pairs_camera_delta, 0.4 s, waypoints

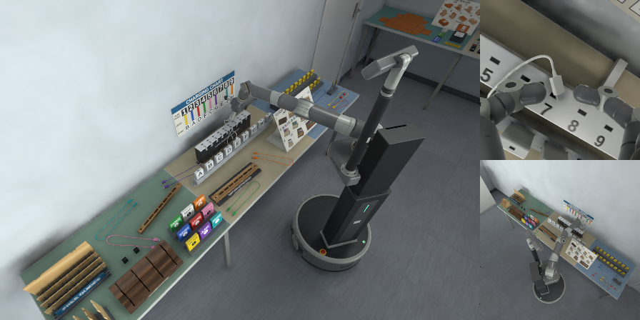R -65 -305 1931, -39 50 77, 22 -77 61, 30, tips 0 -28 158, 30 122 159, 0 25 160, -30 124 157. Base. Camera 1442, 0 -65 -76

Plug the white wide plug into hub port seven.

position x=-5 y=+14 z=+18 rotation rx=-0.1 ry=+0.0 rz=+0.1 grip=-7 thumb thumb_x=+0 thumb_y=+4 thumb_z=-1 index index_x=+0 index_y=+1 index_z=-2 middle middle_x=+0 middle_y=-4 middle_z=-2 ring ring_x=+0 ring_y=-2 ring_z=+0 | base forward=+0 left=+0 turn_left=+0.0
